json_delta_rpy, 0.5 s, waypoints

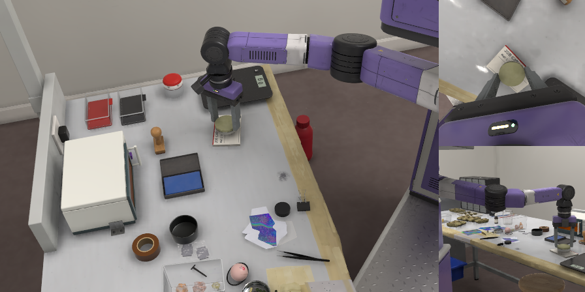R 310 -678 45, 0 0 -100, 1 -100 0, 65. Camera 1188 47 1080, -54 -46 -71, -58 81 -10

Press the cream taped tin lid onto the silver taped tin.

{"arm": {"position": {"x": -1.2, "y": -0.4, "z": -9.9}, "rotation": {"roll": 0.1, "pitch": 0.5, "yaw": 0.0}, "grip": 0.78}}
